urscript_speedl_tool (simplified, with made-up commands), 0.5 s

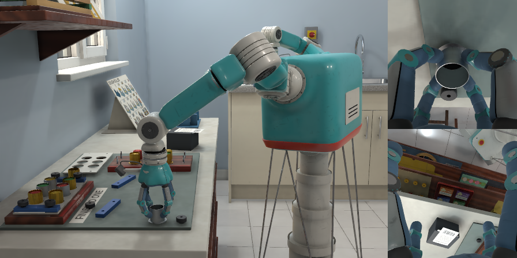R 326 200 1901, 0 100 0, -53 0 -85, 126, tips 0 -73 123, 72 0 123, 0 72 123, -72 0 123. L -100 419 1043, 0 100 0, -67 0 74, 32, tips 0 23 123, 23 0 122, 0 -23 122, -23 0 122. Base. Camera 457, 0 20 98, 100 2 0

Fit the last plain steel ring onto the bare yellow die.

right: speedl(in_tool([0.000, 0.000, 0.000, 0.00, 0.00, 0.00]), a=5)
right: rq_move(0)
right: set_thumb([0.000, 0.000, 0.000])
right: set_index([0.000, 0.000, 0.000])
right: set_middle([0.000, 0.000, 0.000])
right: set_ring([0.000, 0.000, 0.000])
left: speedl(in_tool([-0.053, 0.059, -0.117, 0.00, 0.00, 0.00]), a=5)
left: rq_move(220)
left: set_thumb([0.000, -0.004, -0.003])
left: set_index([-0.007, 0.000, -0.003])
left: set_middle([0.000, 0.006, -0.004])
left: set_ring([0.005, 0.000, -0.002])
set_base([0.000, 0.000, 0.000])
